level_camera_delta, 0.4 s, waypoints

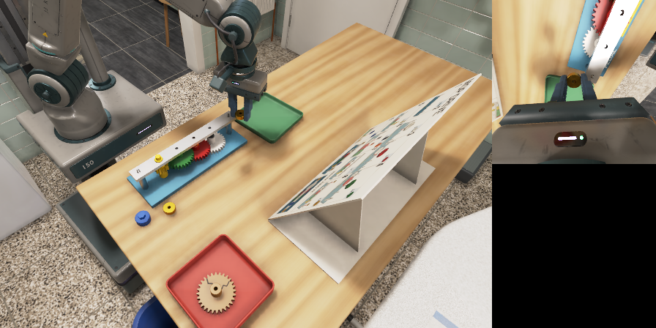R -6 513 571, 1 100 1, -91 0 41, 25. Base. Camera 617, 1 78 63, 100 -1 0

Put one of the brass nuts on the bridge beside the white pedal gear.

R478477515499402499475 B500500500
